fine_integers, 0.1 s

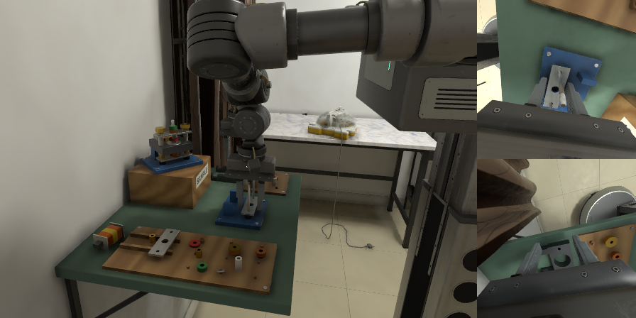R 465 -255 51, 0 0 -100, -99 10 0, 62. L 405 47 37, 0 0 -100, 100 -10 0, 38. Base. Camera 365 804 435, 9 -93 -35, -99 -10 2
46517,-25496,5119,21046,-23309,-27,6162,40500,4693,3703,-23245,-21112,-22,3752,0,0,0

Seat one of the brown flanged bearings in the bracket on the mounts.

46521,-25493,5121,21046,-23309,-26,6162,40418,4674,4938,-23243,-21127,-8,3752,-2,0,-4
